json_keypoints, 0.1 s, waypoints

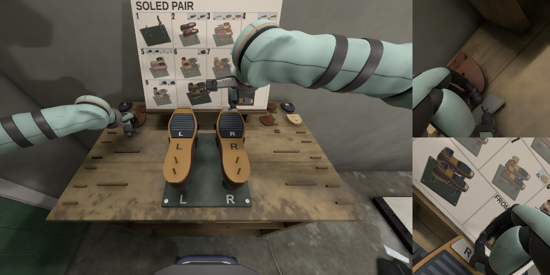R 577 -73 166, 5 0 -100, 100 -1 5, 0, tips 14 35 90, 16 42 91, 5 38 52. L 619 293 5, 0 0 -100, -100 -1 0, 9, tips 15 -24 90, 15 -53 92, 5 -37 54. Base. Head 0 33. Camera 237 1 419, 64 0 -77, 0 -100 0
{"right": {"points": [571.4, -72.9, 285.9, 567.1, -72.6, 165.6, 587.0, -72.8, 166.5], "thumb": [13.9, 35.2, 90.3], "index": [16.2, 41.9, 91.2], "middle": [5.4, 38.0, 52.5]}, "left": {"points": [618.4, 293.0, 125.1, 604.6, 292.9, 5.0, 633.1, 293.1, 5.1], "thumb": [15.1, -23.8, 90.4], "index": [15.2, -53.1, 91.6], "middle": [5.4, -36.7, 54.5]}, "base": [0.0, 0.0, 0.000], "head": [0.002, 0.569]}

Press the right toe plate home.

{"right": {"points": [572.1, -74.9, 286.3, 567.3, -73.8, 166.0, 587.3, -74.1, 166.9], "thumb": [15.9, 39.1, 86.1], "index": [18.2, 37.9, 87.1], "middle": [5.4, 39.0, 50.5]}, "left": {"points": [620.4, 292.5, 123.5, 609.8, 292.5, 3.5, 629.8, 292.9, 3.4], "thumb": [14.1, -25.0, 88.7], "index": [15.8, -49.2, 90.1], "middle": [5.4, -36.7, 54.3]}, "base": [0.4, 0.0, 0.000], "head": [-0.001, 0.566]}
